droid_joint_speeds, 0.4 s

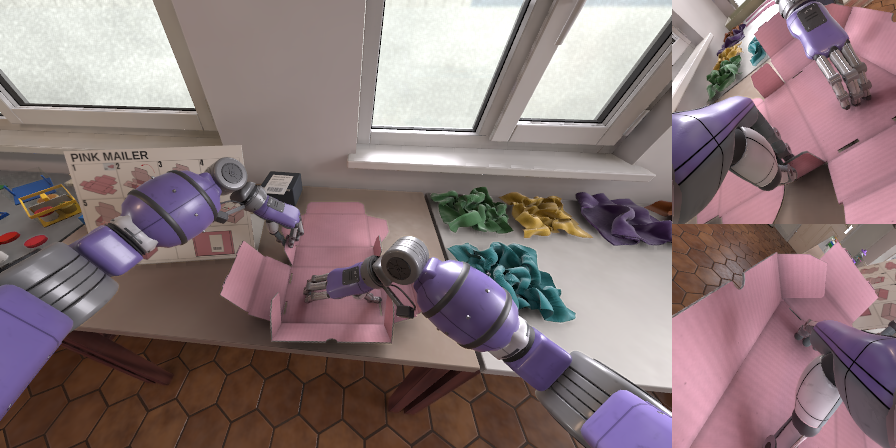R joints 56 30 -47 106 59 -67 -43, 444 -15 797, 18 1 -98, 3 100 2, 96, tips 15 -37 105, 21 130 107, 4 130 108, -13 131 105. L joints 88 34 -61 69 95 -72 -65, 575 126 865, 5 0 -100, -2 100 0, 1, tips 15 -35 125, 21 -52 126, 4 -52 126, -13 -52 122. Torso joints 420. Base. Head 0 43. Camera 173 0 1306, 73 0 -68, 0 -100 0

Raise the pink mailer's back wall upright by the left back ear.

[0.00, 0.00, 0.00, -0.01, 0.00, 0.00, 0.00, 0.00, 0.000, 0.000, 0.000, 0.000, 0.000, 0.000, 0.000, 0.003, 0.000, 0.000, 0.000, 0.000, -0.28, 0.50, -0.02, 1.01, -0.41, 0.70, 0.23, 1.00, 0.006, -0.047, -0.021, -0.002, 0.029, -0.013, 0.002, 0.017, -0.008, 0.001, 0.018, -0.005, 0.001, 0.000, 0.000, 0.000, 0.00, 0.00]
